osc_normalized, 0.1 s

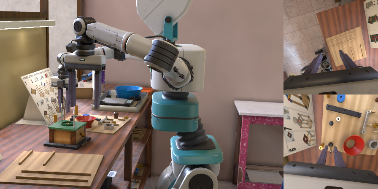R 574 -301 91, 0 0 -100, -96 29 0, 25. L 370 370 274, 0 0 -100, 97 -24 0, 75. Base. Camera 170 1712 573, 1 -98 -19, -100 -1 3

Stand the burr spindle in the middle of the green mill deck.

[0.003, 0.000, -0.005, 0.000, 0.000, 0.000, 0.61, 0.000, 0.000, 0.000, 0.000, 0.000, 0.000, -0.17, 0.000, 0.000, 0.000]
